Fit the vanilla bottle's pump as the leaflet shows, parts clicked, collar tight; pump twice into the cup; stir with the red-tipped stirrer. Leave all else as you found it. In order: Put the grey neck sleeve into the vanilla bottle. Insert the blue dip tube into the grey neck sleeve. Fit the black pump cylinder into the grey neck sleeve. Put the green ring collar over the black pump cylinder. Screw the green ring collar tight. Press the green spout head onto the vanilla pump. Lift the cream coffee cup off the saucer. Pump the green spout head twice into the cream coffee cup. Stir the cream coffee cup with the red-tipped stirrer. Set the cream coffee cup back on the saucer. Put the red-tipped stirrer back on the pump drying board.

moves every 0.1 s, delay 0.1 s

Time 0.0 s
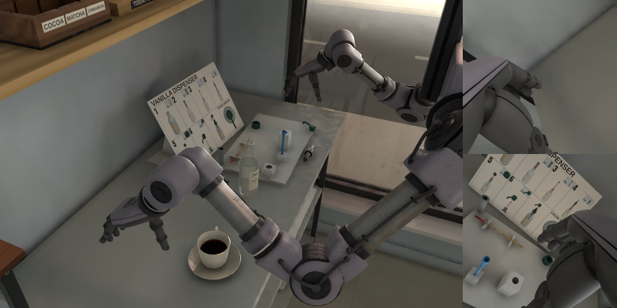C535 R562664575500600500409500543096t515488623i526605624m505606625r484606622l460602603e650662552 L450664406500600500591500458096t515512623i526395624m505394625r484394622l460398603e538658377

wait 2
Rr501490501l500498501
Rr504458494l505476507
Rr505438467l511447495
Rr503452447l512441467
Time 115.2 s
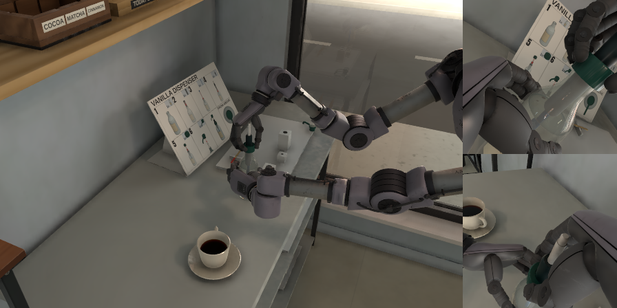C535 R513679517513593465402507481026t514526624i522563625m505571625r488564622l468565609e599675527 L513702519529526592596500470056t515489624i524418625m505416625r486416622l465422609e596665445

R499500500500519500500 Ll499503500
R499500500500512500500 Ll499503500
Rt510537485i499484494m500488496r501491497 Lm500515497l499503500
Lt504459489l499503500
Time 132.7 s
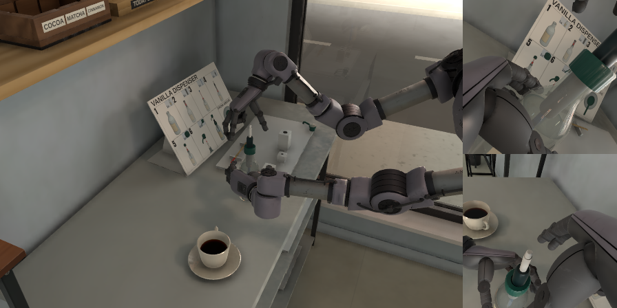C535 R511668521516595473407505465096t515488623i526605624m505606625r489539569l473537560e592665531 L513702519528526592596500471084t515503624i525404626m505404625r485403622l462406607e597665445

hold
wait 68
L500500499
L500500496 B501500497
L499500492500499500500 B501500494
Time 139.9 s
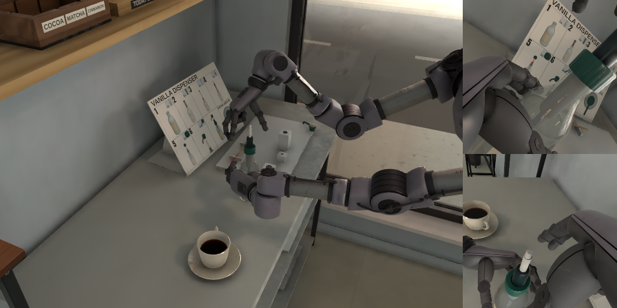C535 R511668521516595473407505465096t515488623i526606624m505606625r489540566l473537560e592665531 L513702519528526592596500471084t515503624i525404626m505404625r485403622l462406607e597666445

R500500501 L499500490500498500500 B502500491
L499500487500497500500 B502499489
L499500483500497500500 B502499487
L498500480500497500500 B503499484
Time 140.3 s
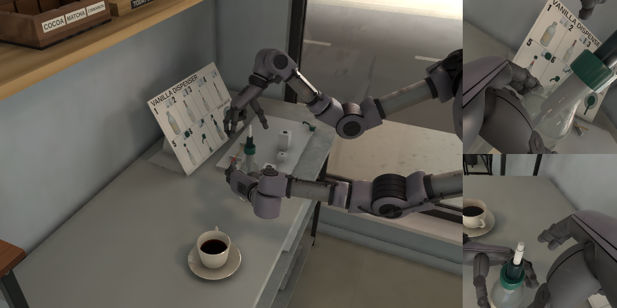C535 R512668526515595472406505467096t515488623i526606624m505606625r489540566l473537560e593665534 L513702519528526592596500471084t515503624i525404626m505404625r485404622l462406607e599672446

L498500477500496500500 B503499482
L498500475500496500500 B504498480
L499500474501496500500 B504498478
L499501473501496500500 B504498477
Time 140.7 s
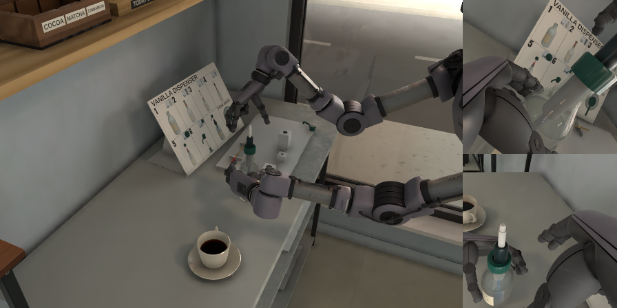C535 R514668535513595471404505472096t515488623i526606624m505606625r489540566l473537560e595665540 L513702518528526592596500471084t515503624i525404626m505404625r485404622l462406607e601679448

L498500471500495500500 B504499476
L498500471500495500500 B504499476
L498500471500495500500 B504498476
L498500472500496500500 B504498477
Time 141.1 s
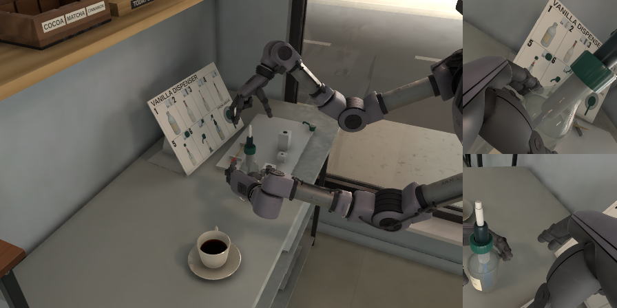C535 R517668547511595471402505479096t515488623i526606624m505606625r489540566l473537560e599665546 L513702518528526592596500471084t515503624i525404626m505404625r485403622l462406607e602685448

L498500472500496500500 B504498477
L498500474501496500500 B504499478
R500500499 L498500474501496500500 B504499479
L499500477500496500500 B504499481
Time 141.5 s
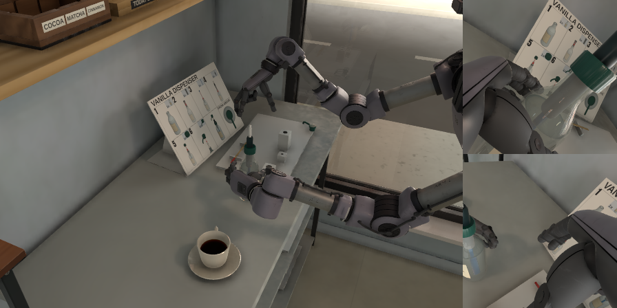C535 R521668558509595470401505486096t515488623i526606624m505606625r489540566l473537560e602665551 L513702518528526592596500471084t515503624i525404626m505404625r485403622l462406607e602690447

L498500480500496500500 B503498483
L499500483500497500500 B502499485
L499500486500498500500 B502499488
L499500488500498500500 B502500490
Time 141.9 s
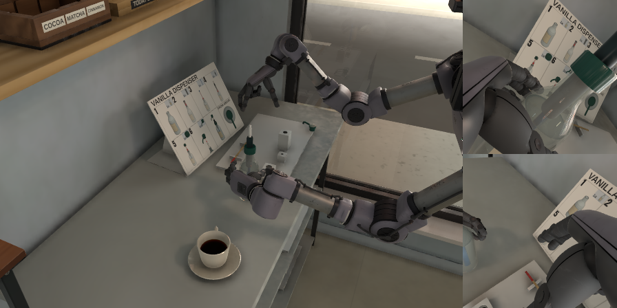C535 R524668566508595470401505490096t515488623i526606624m505606625r489540566l473537560e605665554 L513702519528526592596500471084t515503624i525404626m505404625r485404622l462406607e602692446

L498500492 B501499493
L499500496
hold
hold
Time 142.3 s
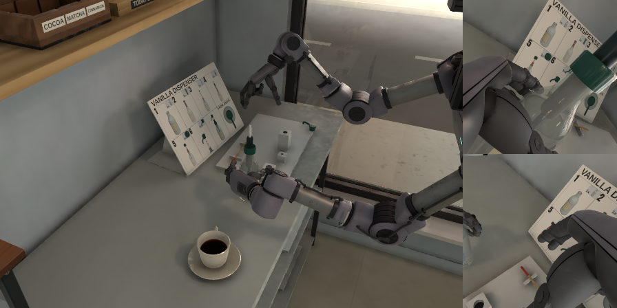C535 R525668568508595469400505492096t515488623i526606624m505606625r489540566l473537560e605665556 L513702519528526592596500471084t515503624i525404626m505404625r485404622l462406607e602693446

hold
hold
hold
hold
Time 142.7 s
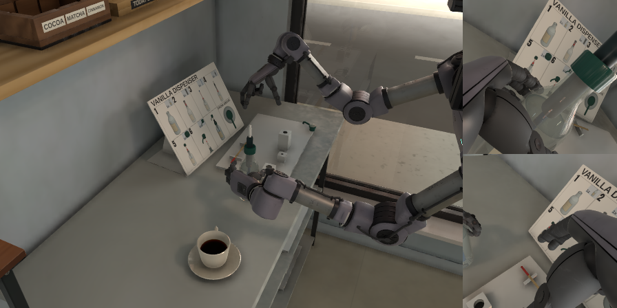C535 R525668568508595469400505492096t515488623i526606624m505606625r489540566l473537560e605665556 L513702519528526592596500471084t515503624i525404626m505404625r485404622l462406607e602693446

hold
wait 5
R502502502t500503501m500499500 L499499498
R515510513502498501500t500509501i500496501m500495500 L496491487
R529520525504497502500t500512501i499493501m500492500 L493482476
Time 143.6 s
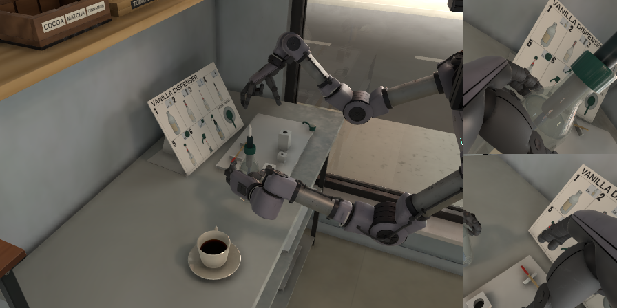C535 R527669570507595471401505491096t515492624i526604625m505604625r489540566l473537560e607667557 L512700517528526592596500471084t515503624i525404626m505404625r485404622l462406607e601693445

R537526531505496502500t500512501i499491501m500490501 L493474471501500500500
R537526532505496501500t500511500i499491500m500490500 L495469474502500499500
R537526533505496501500t500511500i499490500m500489500 L495458479503500499500
R536526533505495502500t499506500i499490500m500489500 L496450483504500499500
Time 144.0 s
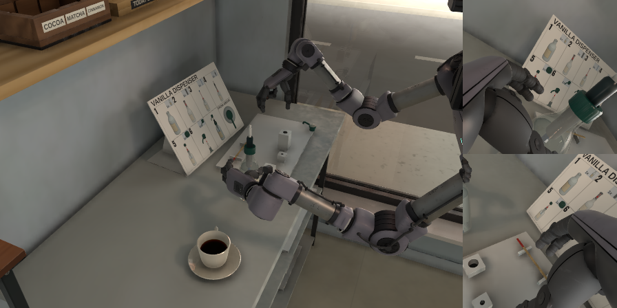C535 R543680583506597478401503486069t516507624i525591626m505591625r489540566l473537560e623678568 L509687506528524593596500471084t515503624i525404626m505404625r485403622l462406607e598693437

R536525532505495502500t499505500i499490500m500490500 L497447485505501499500
R537525532504496502500t500504500i500496500m500495500 L498450486505501498500
R537526531504496502500i500496500m500497500 L499468491
R537526532505496502500t500504500m500497500 L500489497502500500500
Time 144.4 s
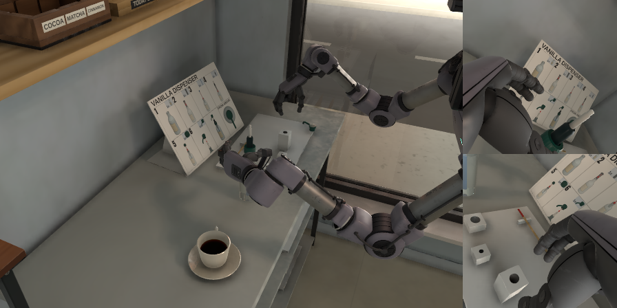C535 R558691597504599486402501479055t515512624i524583626m505582625r489540566l473537560e644682582 L508668500529518594596500471084t515503624i525404626m505404625r485403622l462406607e593690432

R537526533505496502500t501516498i499491499m500491498r500500498l500500498
R537525532505496502500t500499500i500499500m500499500r500499500l500501500
R537526533505496502500t500495500m500503501r500500501l500500501
R537526532504496502500r500500501l500500501
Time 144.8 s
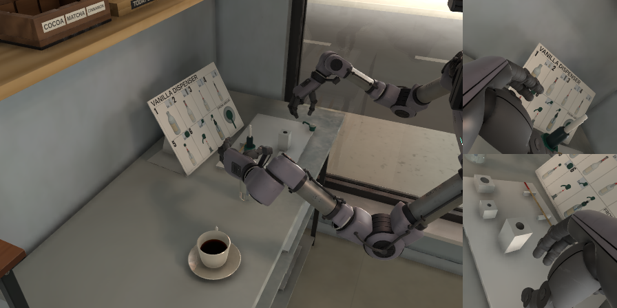C535 R574702610502600494404501473048t515516624i523579626m505579625r489540566l473538559e668678594 L508667500529517594596500471084t515503624i525404626m505404625r485403622l462406607e593691432

R537526533504496502500
R534523530505496502500
R523515520
hold
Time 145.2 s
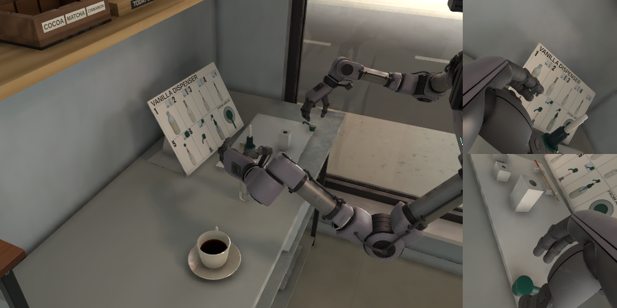C535 R588711622500600500405500468053t515513624i524580626m505580626r489540566l473538560e685667602 L509667500529517594596500471084t515503624i525404626m505404625r485403622l462406607e593691432

hold
hold
hold
Lt500501500i500498500m500506499r500501500
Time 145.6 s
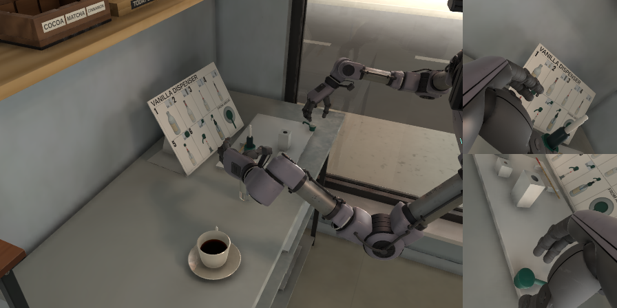C535 R588711622500600500405500468053t515513624i524580626m505580626r489540566l473538560e685667602 L508667500529517594596500471084t515503624i525404626m505404625r485403622l462406607e593691432

Lt500503500i500496500m500527492r502517498l501506502
Lt500507500i500493500m500546471r504546482l507534500
Lt501507499i501494499m500541455r504552457l511553479
Lt500505499r502532451l508544453
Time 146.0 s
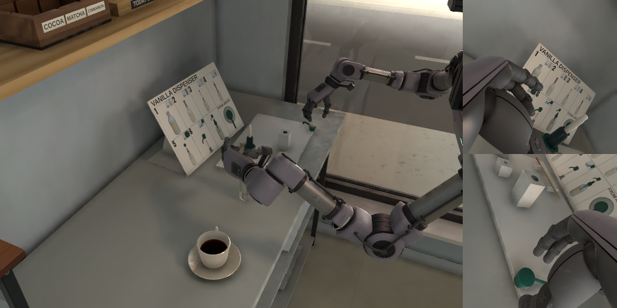C535 R588711622500600500405500469053t515513624i524580626m505580626r489540566l473538560e685667602 L508667500529517594596500471071t515510623i526397625m505451595r489451600l470445605e593691432

Lr500510470l503518458
Lt500501500i500499500m500502493l500501478
Lm500500495r500500495l500500494
Lm500500497l500499496
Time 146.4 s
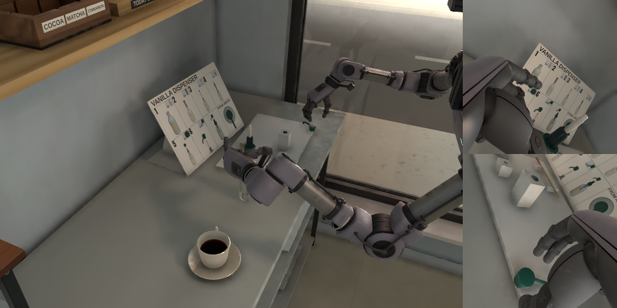C535 R588711622500600500405500469053t515513624i524580626m505580626r489540566l473538560e685667602 L508667500529517594596500471072t515512623i526395624m505457575r489461569l473464562e593691432

hold
R499502500t500503500i500498500m500497500 Lt500498501i500502501
R495509499t500506500i500495500m500494500 Lt500495501i499505501
R491516498i500495500 Lt500492501i499508501
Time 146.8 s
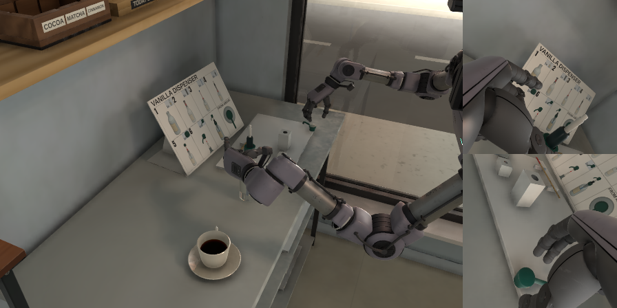C535 R587712622500600500405500469047t515516624i523578626m505577626r489540566l473538560e684669601 L508667500529517594596500471068t515510623i526398625m505457574r489460566l473462560e593691432

R491519497500501500500t500504500i500495500m500496500 Li499509500
R495517498t500504499m500497499r500500499 Li500504500
R499515500t501513498i499493499m500493498r500500497l500500498 Li500504500
R500513501t500500501i500499500m500499500r500500501l500499500
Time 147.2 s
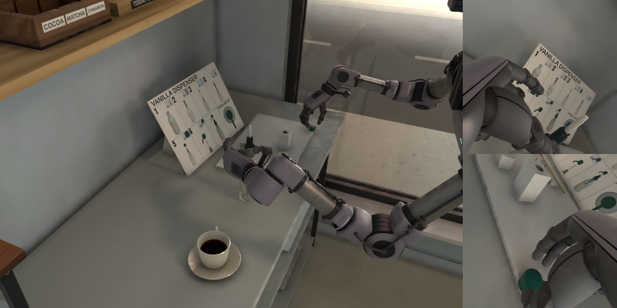C535 R584720621500600500405500469033t515524623i523572625m505571625r489540565l473538559e680676596 L508667500529517594596500471057t515503625i525406626m505457574r489460566l473462560e593691432

R500508500t500497501i500501500m500502501r500500501l500500501
Rl500500501 Lt500499499i500501500
R500500500 Lt500496500
Lt500495501i500505500m500500499r500500499l500500499
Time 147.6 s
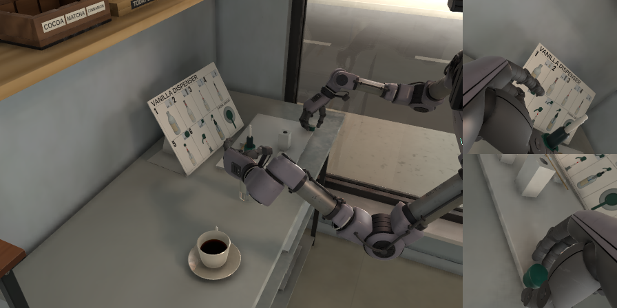C535 R584722621500600500405500469037t515521624i523573625m505573625r489540566l473537560e679677596 L508667500529517594596500471054t515501624i525408626m505457574r489460566l473462560e593691432

Rt500503500i500498500m500497500 L501500502t500499500i500501500m500499500r500499500l500500499
Rt500506500i500495500m500495500 L503500510t500497500i500503500m500500501l500500501
Rm500494500 L505500519t500494500i500505500m500500501l500500501
Rt500505500i500495500m500494500 L507499524t500491500i499509500
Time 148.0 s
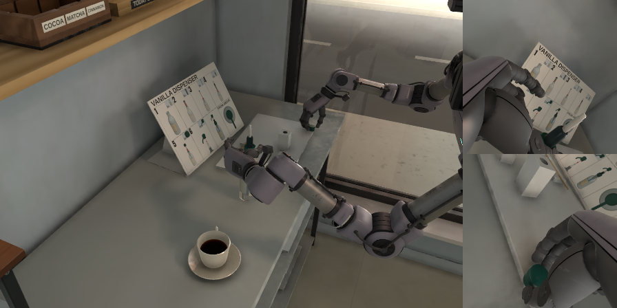C535 R584722621500600500405500469028t515526624i522569625m505568626r489540566l473537560e679677595 L509667504529517594596500471047t515497625i524413626m505456575r489459566l473462560e594691436

Rt500504500i500495500m500494500 L507499525t500490500i499510500r500501500
Rt500499500i500495500m500500499 L507500524t500491500i499511500
Ri499495500 L506500521t500491500i499511500
Rt500504499i500499500m500497499 L504500513t500492500i499511500
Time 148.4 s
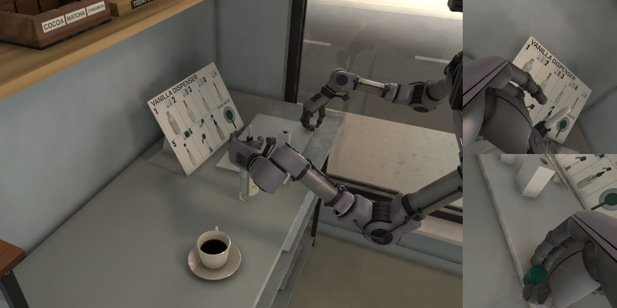C535 R584722621500600500405500469026t515525625i522564626m505567625r489540566l473537560e679677595 L512667514529517594596500471028t515485625i523427626m505456575r489460566l473462560e597690445

R500497500t501516496i500495498m500491498r500500498l500500498 Lt500492500i500505500
R498484500t502524493i499491497m500488497r500500497 Lt500492500i500504500
R493471499499499501500i499491497m500489496r500500497l500500497 Lt500496499i500507499m500500499l500500499
R478470497498499502500i499491497r500500497 Lt501487496i499516495m500500497r500499498l500500498
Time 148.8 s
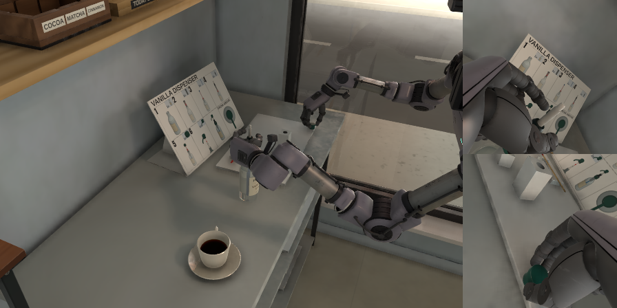C535 R583716621500600499405499469022t515528624i522563625m505565626r489540563l473537557e679674598 L513667515529517594596500471015t515476625i522435626m505456575r489460566l473462560e598690447

R463476493496498503500i499490497m500488495r500500497l500500498 Lt500498500i500499500m500500499r500499500l500500499
R454482485495496503500t502523493m500487495r500500497l500500498 Lt499500501m500500501l500500501
R453483480496494503500r500500497l500500498 Li501491502r500500501l500500501
R454483475496493503500t502525491i499489496m500486494r500501497l500500498 Li500497500
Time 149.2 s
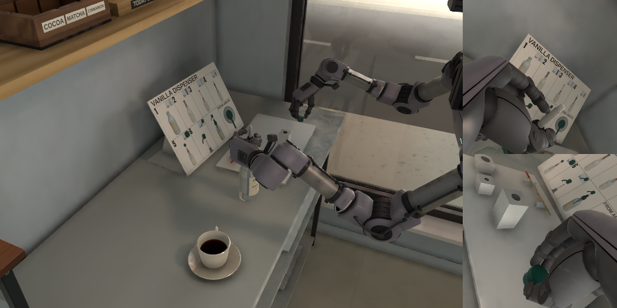C535 R566707616495600493407493464021t516528624i522563625m505565626r489540559l473538555e658679592 L513667515529517594596500471012t515473624i522435626m505456574r489459566l473462559e598690447

R456483471496492502500l500501498
R458483468497491502500t502525491i499488496r500501498l500501498 Li500501500
R460483467497490502500t502526491m500485493r500501499
R462482464498489501500
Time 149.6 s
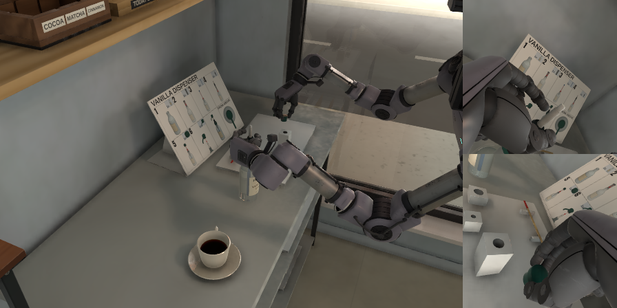C535 R548700603494599487413488453021t515528624i522563625m505565626r488542557l473538552e636677582 L513667515529517594596500471012t515473624i522434625m505456574r489459566l473462559e598690447

R465481464498489501500t502527490r500501499l500501499
R467479462499489501500i499488496m500484493r500501499
R469477460499489501500l500501499
R472475459499488501500l500501499
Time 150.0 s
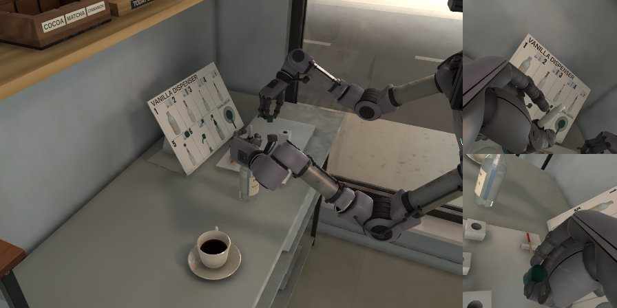C535 R534691587495599484421486440021t515528624i522563625m505565625r488543556l472539551e619671573 L513667515529517594596500471012t515473624i522435625m505456574r489459566l473462559e598690447

R474474458500487501500
R477473459501487501500
R478472456501487501500
R480472456501487501500
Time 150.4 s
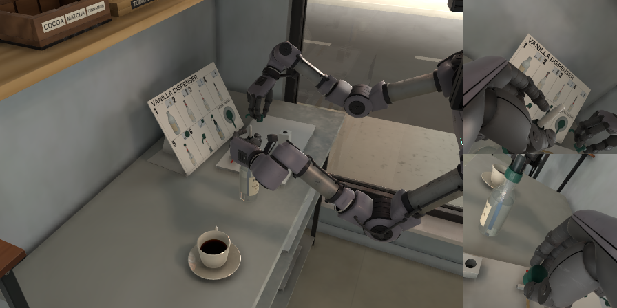C535 R523680570496599484434485426021t515528624i522563625m505565625r488543556l472540551e606661562 L513667515529517594596500471012t515473624i522435625m505456574r489459566l473462559e598690447

R482472456501486501500
R483470455502485501500
R486471455503485501500
R488471453503485501500
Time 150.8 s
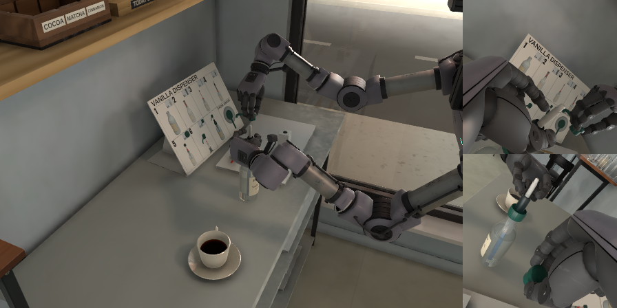C535 R516668551498599486451487414021t515528624i522563625m505565625r488543556l472540551e596648552 L513667515529517594596500471012t515473624i522435625m505456574r489459566l473462559e598690447

R491472453504485500500
R495471452505484501500
R499471451505484501500
R501471450506483501500
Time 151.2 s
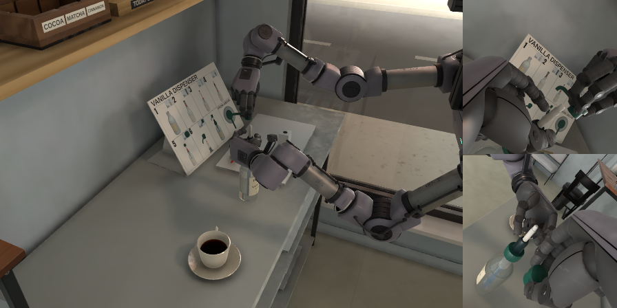C535 R513656531500600492472493404021t515528624i522563625m505565625r488543556l472540551e590635540 L513667515529517594596500471012t515473624i522435625m505456574r489459566l473462559e598690447

R502475454506484501500
R502488465505488501500
R502500478503493500500
R502504490
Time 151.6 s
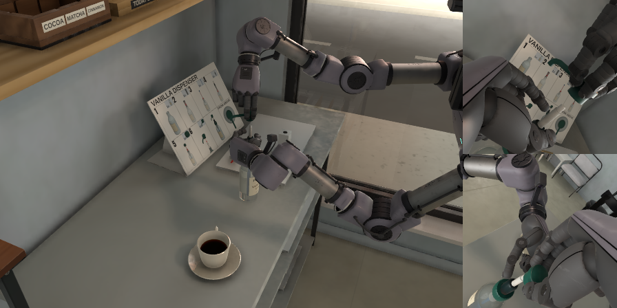C535 R514650517500600500490500401021t515528624i522563625m505565625r488543556l472540551e588625530 L513667515529517594596500471012t515473624i522435625m505456574r489459566l473462559e598690447

R500501498500499500500
hold
hold
R501503500500500502500 Lt500497500i500501500
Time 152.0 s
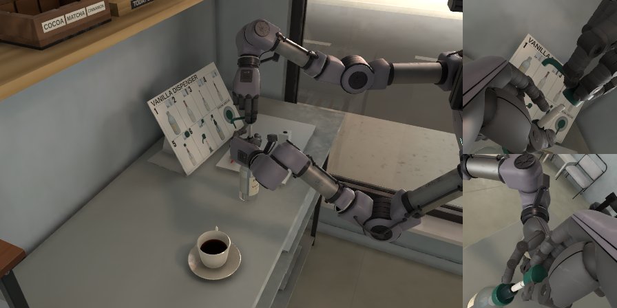C535 R514651516500600500491500400021t515528624i522563625m505565625r488543556l472540551e588624530 L513667515529517594596500471012t515473624i522435625m505456574r489459566l473462559e598690447

R502504500501500504500 Lt500498500i500502500
R502505500 Lt501492498i500507498m500500499r500500499l500500499
Lt500499500i500501500m500501500r500501500l500500501
R499502500 Li500500501m500501500l500500501
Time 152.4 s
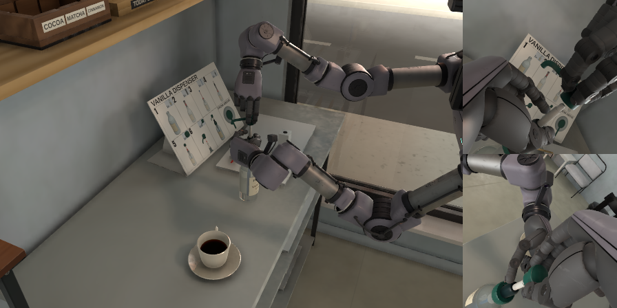C535 R514652516496600501491500400021t515528624i522563625m505565625r488543556l472540551e589630529 L513667515529517594596500471004t515467624i522439624m505457574r489460566l473462559e598690447

R499503500 Lt500492498i499507498m500500499r500500499l500500499
R500504500 Lt500500501i500500501m500499500r500499500l500500499
R500503500 Lt501496499i500504499
R500502500 Lt500504501i500497501r500500501l500500501
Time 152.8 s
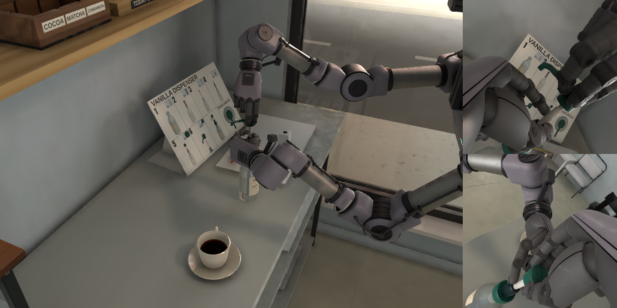C535 R514653516496600501491500400021t515528624i522563625m505565625r488543556l472540551e589630529 L513667515529517594596500471002t515466624i522441625m505456574r489459566l473462559e598690447

R500502500 Lt500502500
R500502500t503527490m500483492
R500502500
hold
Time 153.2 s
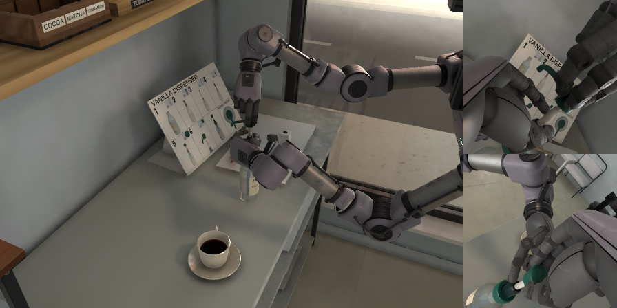C535 R514654516496600501491500400021t515528624i522563625m505565625r488543556l472540551e589631529 L513667515529517594596500471005t515468624i522439625m505456574r489460566l473462560e598690447

hold
R500502500t504536484i499484494m500479489 Lt500497500i500503500
Rt504538483i499483494m500478489 Lt500496500i500505500
Lt500496500
R500502500 Lt500496500i500502500
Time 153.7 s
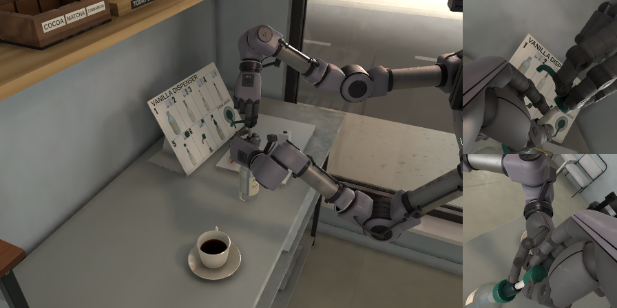C535 R514654516496600501491500400020t516529624i522562625m505565625r488543556l472540551e589631529 L513667515529517594596500471001t515465624i521442626m505456574r489460566l473462560e598690447

Lt500497500i500500499
Lt500501500i500503499
R500504500 Lt501487495i498517494m500500499r500500498l500500498
R500506500 Lt503473487i497530485m500500497r500500497
